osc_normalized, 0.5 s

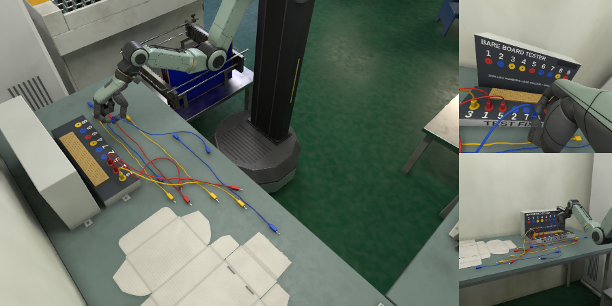R 765 -9 895, 18 25 -95, 92 -39 8, 0, tips 21 42 128, 25 69 131, 8 54 75, -13 52 67. Base. Camera 999 916 1761, -41 -48 -78, -76 66 0

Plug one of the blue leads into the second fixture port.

[0.436, 0.227, -0.204, 0.464, -0.131, -0.122, 1.00, 0.000, 0.000, 0.000, 0.000, 0.000, 0.000, 0.000, 0.000, 0.000, 0.000, 0.000, 0.000, 0.000, 0.000, 0.000]
